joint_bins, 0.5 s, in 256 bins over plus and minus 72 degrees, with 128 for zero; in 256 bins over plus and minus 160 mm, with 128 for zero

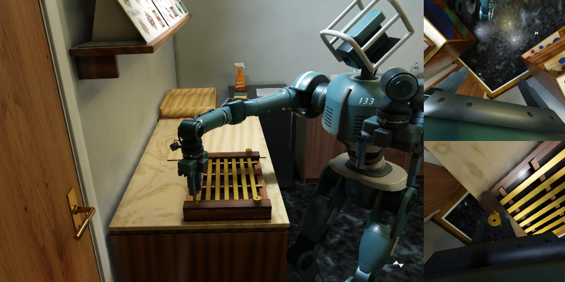R joints 83 23 -72 52 76 -98 -86, 616 -214 113, 0 0 -100, -92 -39 0, 26. L joints 121 57 -94 102 -68 108 -132, 410 281 300, -1 0 -100, 0 100 0, 110. Torso joints 378. Base. Camera 1166 618 708, -55 -73 -39, -79 62 -4

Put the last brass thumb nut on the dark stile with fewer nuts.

126 128 122 128 130 133 129 1 128 128 128 128 128 128 128 255 127 128 128 128
